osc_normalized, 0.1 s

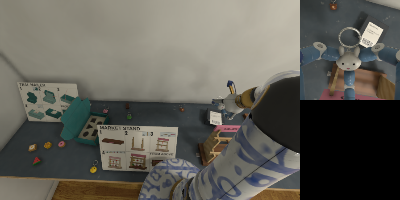R 453 -202 1086, 51 4 -86, -23 -95 -19, 31, tips 0 -25 132, 20 11 132, -21 11 132. Base. Head 2 48. Camera 19 154 1607, 67 2 -74, 4 -100 0

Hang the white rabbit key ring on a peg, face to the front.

[-0.077, -0.114, 0.047, 0.010, -0.058, 0.002, 0.62, 0.000, 0.000, 0.000, 0.000, 0.000, 0.000, 0.000, 0.000, 0.000, 0.000, 0.000, 0.000, 0.000, 0.000]
